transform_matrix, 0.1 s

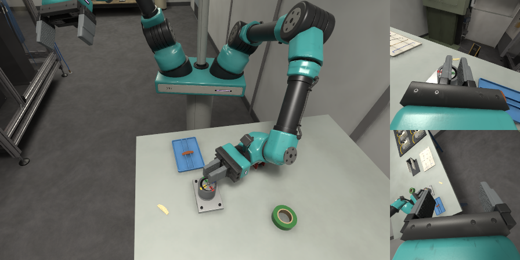R 622 -310 1229, 79 5 -61, -7 -98 -18, 94. L 771 39 939, 57 -82 1, -82 -57 -2, 15. Camera 1094 2 1431, -70 -2 -71, -4 100 2
right matrix: 0.605 -0.072 0.793 0.622 -0.183 -0.982 0.051 -0.310 0.775 -0.176 -0.607 1.229; gripper: 0.094
left matrix: -0.021 -0.821 0.571 0.771 -0.007 -0.571 -0.821 0.039 1.000 -0.021 0.006 0.939; gripper: 0.015

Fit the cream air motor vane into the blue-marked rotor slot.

left matrix: -0.021 -0.821 0.571 0.771 -0.009 -0.571 -0.821 0.039 1.000 -0.022 0.005 0.939
